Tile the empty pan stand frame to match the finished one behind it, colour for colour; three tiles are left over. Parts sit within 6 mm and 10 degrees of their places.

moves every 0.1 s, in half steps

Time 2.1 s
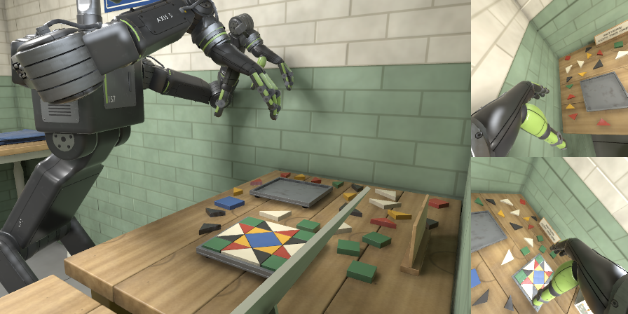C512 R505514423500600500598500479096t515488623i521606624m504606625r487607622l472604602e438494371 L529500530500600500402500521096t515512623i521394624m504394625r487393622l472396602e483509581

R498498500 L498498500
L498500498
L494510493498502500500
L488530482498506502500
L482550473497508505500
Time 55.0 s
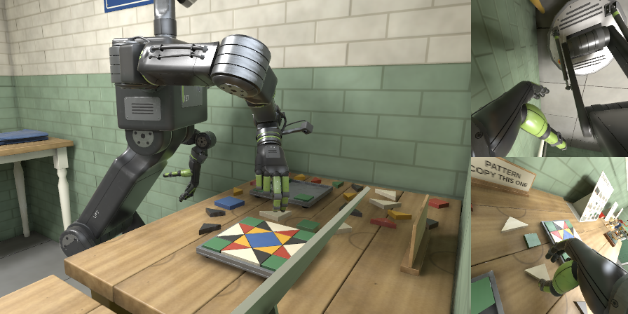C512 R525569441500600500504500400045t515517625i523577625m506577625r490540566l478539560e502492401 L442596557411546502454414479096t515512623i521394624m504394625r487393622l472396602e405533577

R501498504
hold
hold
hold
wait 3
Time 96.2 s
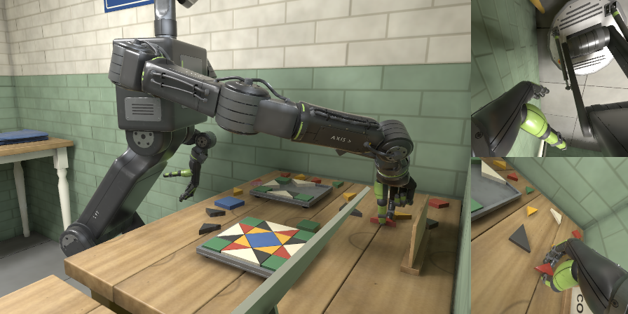C512 R586575432500600500556500583017t515530624i524562625m506563625r490540561l479540555e503510407 L442596557411546502454414479096t515512623i521394624m504394625r487393622l472396602e405533577

R497472503r500500497l500500498
R493466506500498500500
R486464511500496500500t501511498i499495499r500501497l500501498
R478466519500492500500
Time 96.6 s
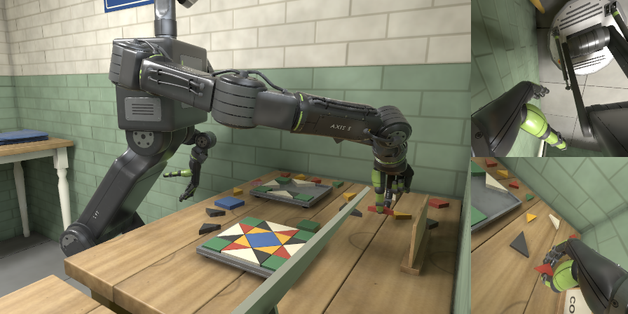C512 R584568434500600500555500584017t515530624i524562625m506562625r490541558l479541553e501507403 L442596557411546502454414479096t515512623i521394624m504394625r487393622l472396602e405533577

R453478539500482500500
R429492558500472500500m500495498r499501498l500501498e472492465
R414498568500468502500
R413498572500466502500
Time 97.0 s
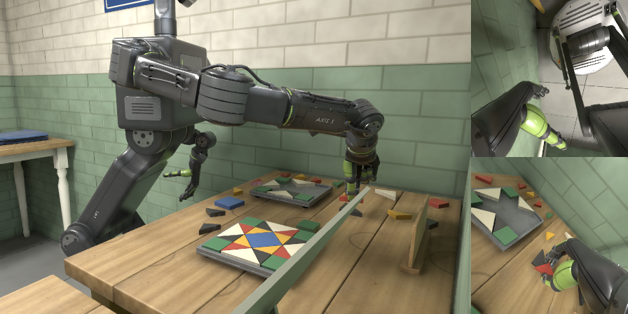C512 R569566447500600500536500593017t515530624i524562625m506562625r490542556l478542551e495505396 L442596557411546502454414479096t515512623i521394624m504394625r487393622l472396602e405533577

R411502573500464502500
R411500573500466502500e487500486
R412500574500466500500e492498492
R413500572500466500500e498502498
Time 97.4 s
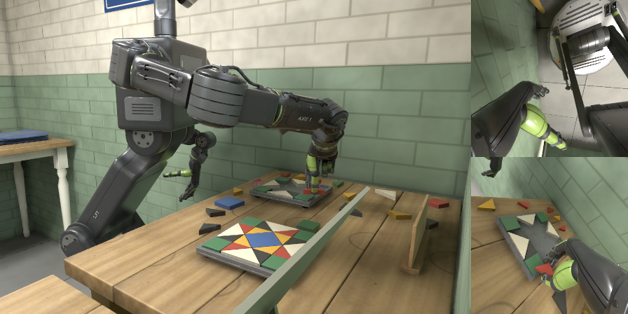C512 R549566463501600500510500599017t515530624i524562625m506562625r490542556l478542551e492506393 L442595557411546502454414479096t515512623i521394624m504394625r487393622l472396602e405533577

R413502572500466502500e503506505
R415508572500466502500e508508510
R429508558500472502500e511508512
R448504544500480502500e511506512
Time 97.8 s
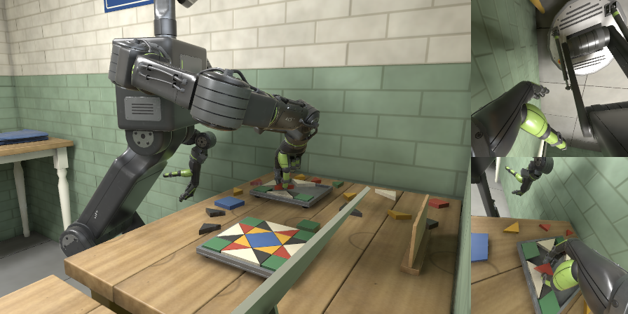C512 R532568477500600500487500599017t515530624i524562625m506562625r490542556l478542551e493507394 L442596557411546502454414479096t515512623i521394624m504394625r487393622l472396602e405533577

R469502527500488502500
R486502513500494500500
R495500503
hold
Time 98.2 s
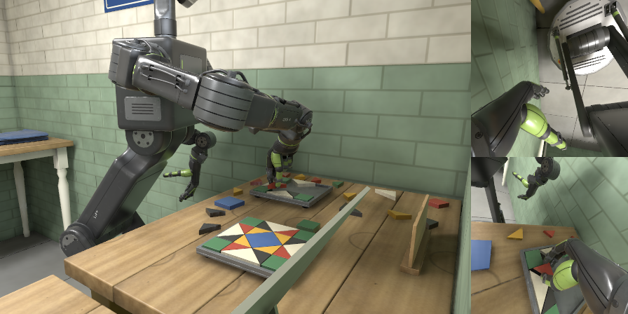C512 R529568480500600500483500599017t515530624i524562625m506562625r490542556l478542551e494508396 L442596557411546502454414479096t515512623i521394624m504394625r487393622l472396602e405533577

R502498500
hold
hold
hold
hold
R500500500
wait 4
R502502498
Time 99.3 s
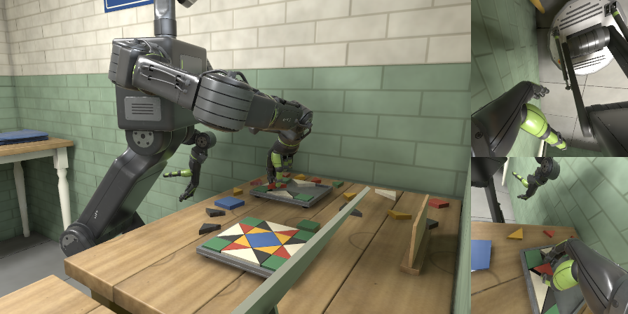C512 R529568480500600500483500599017t515530624i524562625m506562625r490542556l478542551e494508396 L442596557411546502454414479096t515512623i521394624m504394625r487393622l472396602e405533577

R502506498
R500508500
R500506500
R500504500
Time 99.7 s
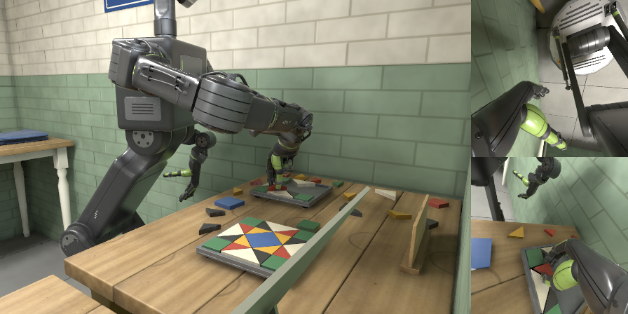C512 R529570480500600500483500599017t515530624i524562625m506562625r490542556l478542551e494508396 L442596557411546502454414479096t515512623i521394624m504394625r487393622l472396602e405533577

R498500498
R493500497
R491500498
R493500497t501508498i499496499m500497499r500501500
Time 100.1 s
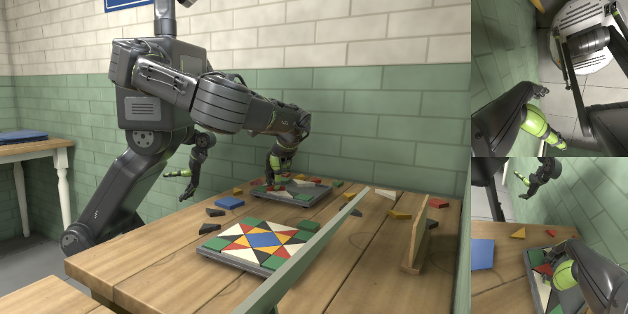C512 R528570479500600500483500599017t515530624i524562625m506562625r490542556l478542551e494509395 L442596557411546502454414479096t515512623i521394624m504394625r487393622l472396602e405533577

R496500499t500503500i500499500m500499500
Rt500499500i500501500m500501500r500499500
Rt500497500i500503500m500503500r500499500
Rt500495500i500505500m500505500
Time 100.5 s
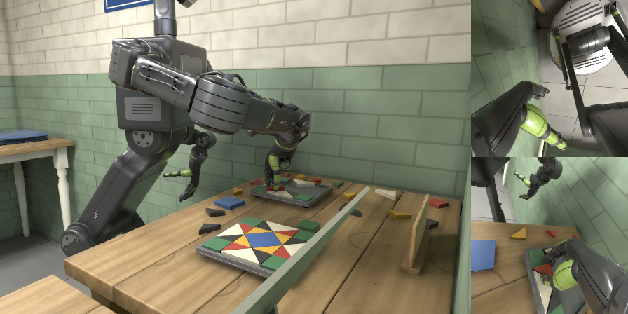C512 R527570479500600500483500599021t515528625i524564625m506565625r490541556l478542551e493509395 L442596557411546502454414479096t515512623i521394624m504394625r487393622l472396602e405533577

Rt500494500i500508500m500506500r500500503l500498504
Ri499507500m500504500r500499504l500499503
Rt500496500i499506500r500499507l501498506
Rl501499503
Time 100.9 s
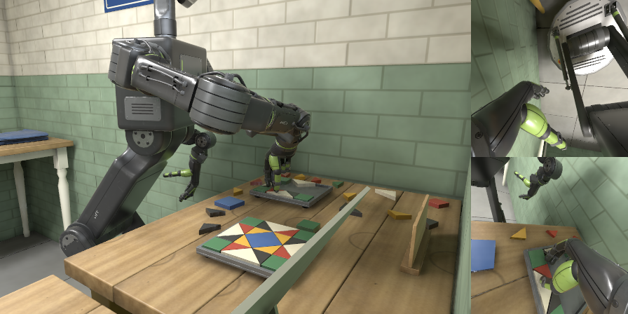C512 R527570479500600500483500599033t515523624i523571625m506570625r490540562l478540555e493509395 L442596557411546502454414479096t515512623i521394624m504394625r487393622l472396602e405533577

Rr500500504l500500502
Ri500501500r500500502l500500502
Rr500500502l501499502
Rt501500500i500499500r500500502l501499503
hold
Rt501501500i500498500
R500498500
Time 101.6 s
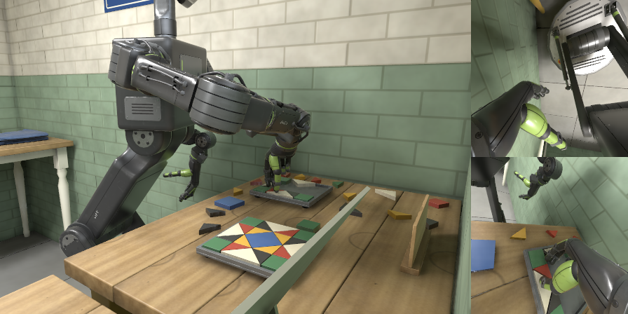C512 R527570479500600500483500599033t515522624i523571625m506570625r490540566l479539560e493509395 L442596557411546502454414479096t515512623i521394624m504394625r487393622l472396602e405533577

R500492498
R500484498t500497500i500504500m500504500
R498482498500498500500
R495486495
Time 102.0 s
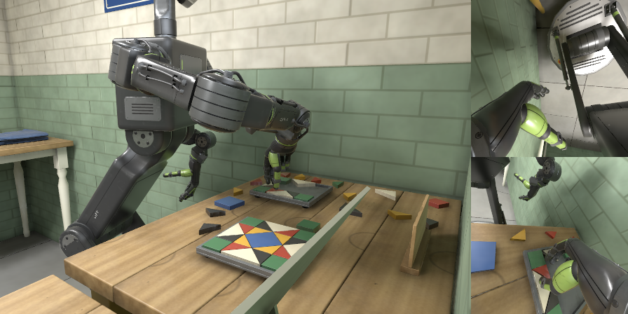C512 R527568479500600500483500598037t515521625i523573625m506573625r490540566l479539560e493507394 L442596557411546502454414479096t515512623i521394624m504394625r487393622l472396602e405533577

R487492488500496500500
R475496481500490500500
R450500458500482500500
R423500437500472500500e442488451
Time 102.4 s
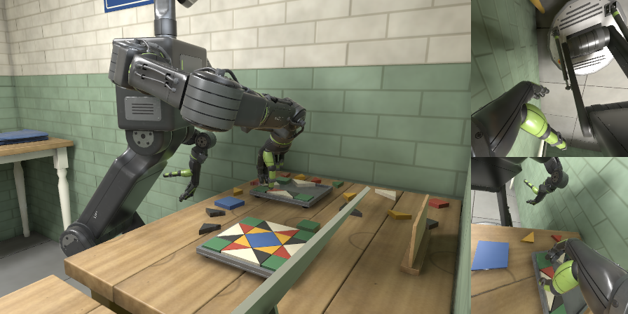C512 R521567473501600500475500597039t515520625i523574625m506574625r490540566l479539560e488507390 L442596557411546502454414479096t515512623i521394624m504394625r487393622l472396602e405533577

R406500426500466502500
R404500425500466502500
R404504425500466502500
R406510426498466502500
